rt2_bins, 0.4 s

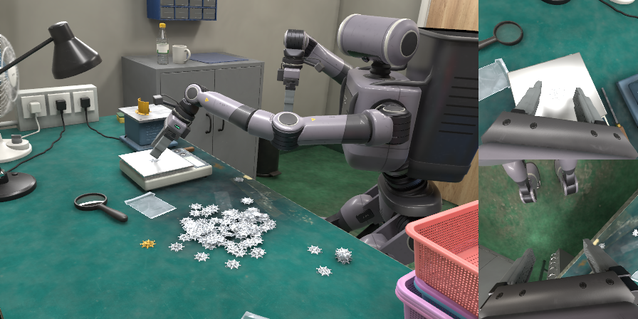R 339 37 960, 0 0 -100, 0 100 0, 94. L 724 258 843, 57 15 -81, 27 -96 1, 62. Camera 341 1413 1300, 10 -92 -37, -99 -13 5

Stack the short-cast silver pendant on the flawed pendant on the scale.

0 128 128 128 128 128 128 0 64 119 143 128 128 131 87
